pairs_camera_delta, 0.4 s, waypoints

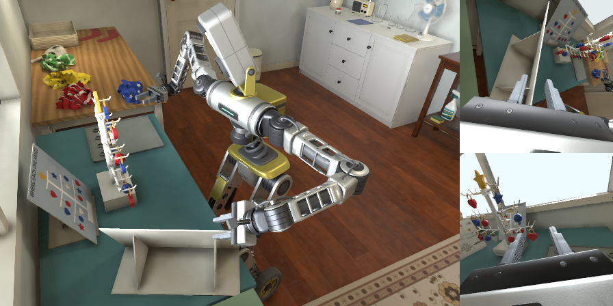R -434 -264 1676, -70 40 -59, -71 -43 56, 52. L -33 212 958, -72 27 63, 1 -91 41, 36. Base. Camera 1026, 2 -82 -58

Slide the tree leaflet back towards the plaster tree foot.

L: position x=-49 y=+19 z=+45 | base forward=+0 left=+0 turn_left=+0.0
